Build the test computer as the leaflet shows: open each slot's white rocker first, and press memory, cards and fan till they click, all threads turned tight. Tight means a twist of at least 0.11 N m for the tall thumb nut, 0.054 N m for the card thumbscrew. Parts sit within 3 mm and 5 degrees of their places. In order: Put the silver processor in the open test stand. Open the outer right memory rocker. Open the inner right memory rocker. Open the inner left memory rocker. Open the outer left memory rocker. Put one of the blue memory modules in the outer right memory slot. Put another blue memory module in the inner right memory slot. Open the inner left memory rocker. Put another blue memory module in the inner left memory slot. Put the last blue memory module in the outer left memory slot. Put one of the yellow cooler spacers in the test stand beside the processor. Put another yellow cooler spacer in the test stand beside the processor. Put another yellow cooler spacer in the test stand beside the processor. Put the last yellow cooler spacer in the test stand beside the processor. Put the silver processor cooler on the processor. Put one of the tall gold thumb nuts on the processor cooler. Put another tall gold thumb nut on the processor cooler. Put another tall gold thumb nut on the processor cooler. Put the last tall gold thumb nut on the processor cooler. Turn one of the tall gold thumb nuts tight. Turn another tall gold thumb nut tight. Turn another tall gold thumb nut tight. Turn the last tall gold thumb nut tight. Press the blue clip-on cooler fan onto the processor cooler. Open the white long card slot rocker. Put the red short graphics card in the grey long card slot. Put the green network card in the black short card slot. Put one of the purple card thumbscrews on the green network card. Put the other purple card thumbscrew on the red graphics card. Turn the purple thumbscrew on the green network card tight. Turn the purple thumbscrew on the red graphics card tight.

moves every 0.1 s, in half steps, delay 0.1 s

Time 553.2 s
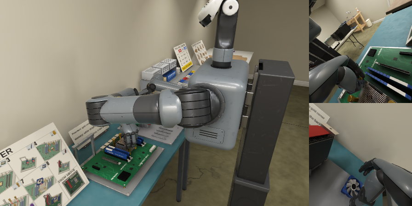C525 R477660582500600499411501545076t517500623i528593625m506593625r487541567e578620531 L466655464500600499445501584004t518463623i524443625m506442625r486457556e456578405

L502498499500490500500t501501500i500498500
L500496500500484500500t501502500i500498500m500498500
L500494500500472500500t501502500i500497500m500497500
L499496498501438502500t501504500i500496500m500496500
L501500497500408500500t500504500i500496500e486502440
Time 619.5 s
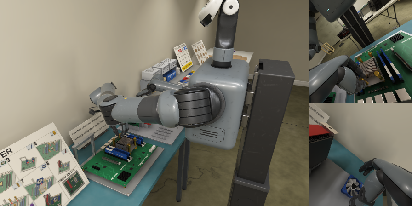C525 R477660582500600499411501545076t517500623i528593625m506593625r487541567e578619531 L453655486500600499403500524005t517465623i524443624m506444625r487458557e464584417

hold
L498498496498498501500t500489497i500505498m500507497r500499500
L499498498498494501500t500496499i500502499m500503499
L499496498500492500500t500501500i500499500m500499500r500501500
L498496496500490500500t500501500i500499500m500499500r500501500
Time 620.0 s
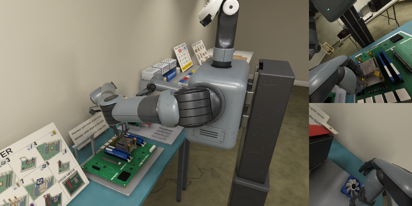C525 R477660582500600499411500545076t517500623i528593625m506593625r487541567e578619531 L453654485499600499402500522006t517466623i524442624m506443625r486457557e464584418

L499494498500482500500t500502500i500498500m500498500
L501496497500470500500t500502500i500498500m500499499
L501498497500438500500t500504500i500496500m500498499e469504433
L501500497500408500500t500501500m500498499
L501500497502394499500i500498500
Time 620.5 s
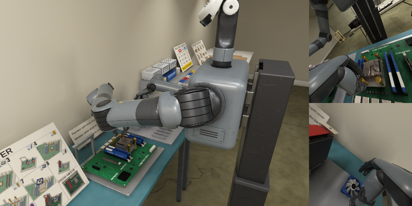C525 R477660582500600499411501545076t517500623i528593625m506593625r487541567e578619531 L453654485499600498401498486014t517469623i525438624m506439625r487458557e460585409

L504498498502392499500e475502385
L504498500502398499500
L503500501502402499500
L503500501503408501500
L504500500503414501500e506512444
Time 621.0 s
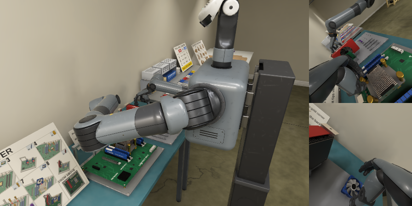C525 R477660582500600499411500545076t517500623i528593625m506593625r487541567e578620531 L453654485499600497455497411015t517469623i525437624m506438625r487458557e454585382

L504498500504416498500i500501500
L505498502504412500500
L504500505503408501500
L503500505503402501500
L502498504501394502500
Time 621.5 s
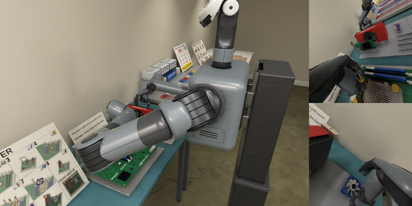C525 R477660582500600499411500545076t517500623i528593625m506593625r487541567e578620531 L454654485500600498535498406015t517469623i525437625m506438625r487458557e458594373

L502498504501392502500t500501500i500499500m500498500r500501504
L500500504501392502500r500501505
L500500504501392502500t500502500r500501505e541544589
L502500504499392503500r500500506
L501498502499402503500r500500505
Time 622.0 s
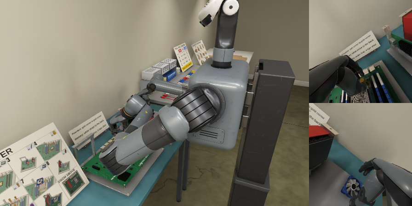C525 R477660582500600499411500545076t517500623i528593625m506593625r487541567e578619531 L454654486500600499598499480017t517470623i525436625m506436625r487460562e468611388

L503498501499416503500
L502498499499448503500e525506550
L502500499498480501500
hold
hold
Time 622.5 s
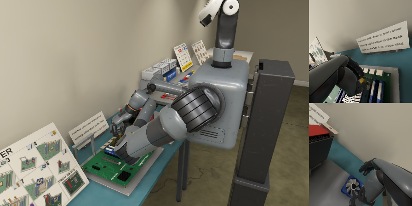C525 R477660582500600499411500545076t517500623i528593625m506593625r487541567e578619531 L454653486499600499595501530018t517471623i525436625m506436625r487459566e477615404

L501500502t500499500i500501500m500502500
L501502502t500496500i500505500m500505500
L501504502500502500500m500505500
L502504499500504500500t500496500i500505500m500505500
L501502497500506500500t500497500i500505500m500505500
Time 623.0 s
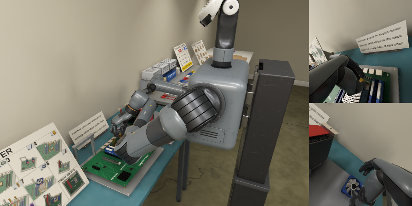C525 R477660582500600499411500545076t517500623i528593625m506593625r487541567e578619531 L454654487499600498596501529010t517467623i525441625m506440625r487459566e477615404

L499500498500510500500t499501500i500503500m500506500
L500502500500516500500t500498499i500502499m500502499
L502502499500528500500t500491497i500504498m500503497r500500498
L502500499502560499500t501488496i500504498m500503497r500500497
L502500499501592497500i500505498e452474415
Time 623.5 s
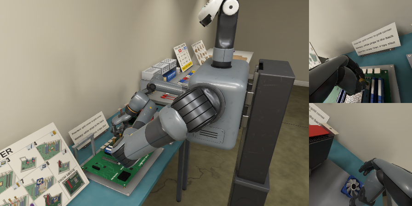C525 R477660582500600499411500545076t517500623i528593625m506593625r487541567e578619531 L454654487499600498600501510007t517466623i524443624m506443624r487459565e475615400

L501500497499606498500t501489497i500505498m500505498r500500497
L499500498500608500500t501488497i499506498r500500497e456454410
L499500498502608499500t500487496i499507497m500506497
L498500496501606497500r500500497
L498500496499604498500e464428458
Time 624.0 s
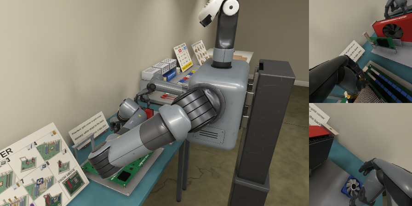C525 R477660582500600499411500545076t517500623i528593625m506593625r487541567e578620531 L454655486499600498563499422005t518465623i524443624m506443624r487459561e463605378

L498500496499602498500r500499497
L498500496501594497500
L496500497501584497500
L496500497500580500500r500499498
L496500497500580500500
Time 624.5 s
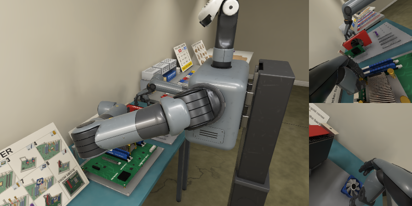C525 R477660582500600499411500545076t517500623i528593625m506593625r487541567e578620531 L454655485499600498479498402005t518464623i524442624m506443624r487458558e454585375

L496500497499582498500
L497500499499590498500
L497498499499600498500
L497498499499606498500
L498498501497608499500
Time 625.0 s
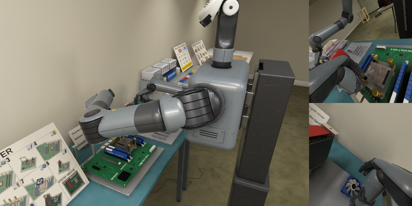C525 R477660582500600499411500545076t517500623i528593625m506593625r487541567e578620531 L453655485499600500412499452005t517464623i525442624m506442624r486458556e455585392

L498498501497600499500e538484615
L500498500497586499500
L499498498498558501500
L499498498498524501500
Lt500491497i499507498m500506498
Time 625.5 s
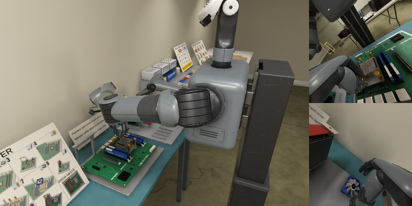C525 R477660582500600499411501545076t517500623i528593625m506593625r487541567e578620531 L453655485500600499403500524005t517464623i524442624m506442624r486458556e463583418

Lt500493498i500506499m500505498
Lt500492498
Lt500496499i500503499m500503499
L499498498500498500500t500499500i500500499m500500499
L499498498500494500500t500501500i500499500m500499500
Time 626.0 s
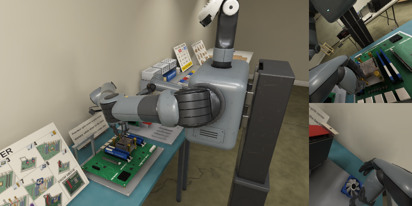C525 R477660582500600499411500545076t517500623i528593625m506593625r487541567e578619531 L453654485500600499403500524006t517465623i524442625m506442625r486458556e464583419

L501496497500492500500t500501500i500498500m500498500
L501496497500486500500t500502500i500498500m500498500
L500496500500478500500t500502499i500497499m500498499
L502496499501452502500m500498499
L502498499501418502500i500498500r500500501e462504407
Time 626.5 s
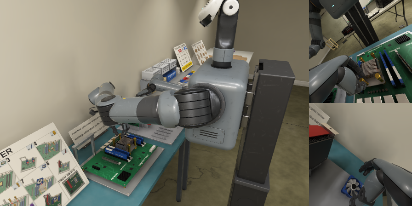C525 R477660582500600499411500545076t517500623i528593625m506593625r487541567e578619531 L453654485499600498400499508012t517468623i525439624m506439624r486458556e462583415

L501500497502398499500t500501501m500498501r500501505
L501500497502392499500t500502501i500498501
L502500499502398499500r500501505e480492396
L504500500502404499500m500499500r500501505
L503500501503410501500r500501505
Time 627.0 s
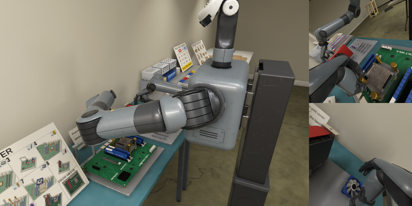C525 R477660582500600499410500545076t517500623i528593625m506593625r487541567e578620531 L453654485499600497434497425017t517470623i525436625m506437625r487459562e454584389

L503500501503416501500e499492443
L503498501502422499500r500500502e507516454
L504500500502422499500
L504500500503416501500
L504500503504410503500
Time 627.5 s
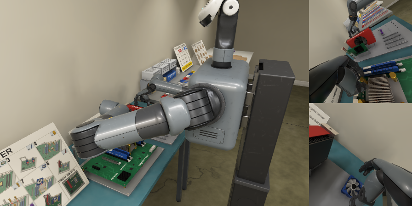C525 R477660582500600499411500545076t517500623i528593625m506593625r487541567e578619531 L454654485500600497506497400017t517470623i525436625m506436625r487460566e454585375

L500500504502402504500
L500500504501396502500
L500500504501392502500e532562560
L500500504499392503500
L499498503499392503500
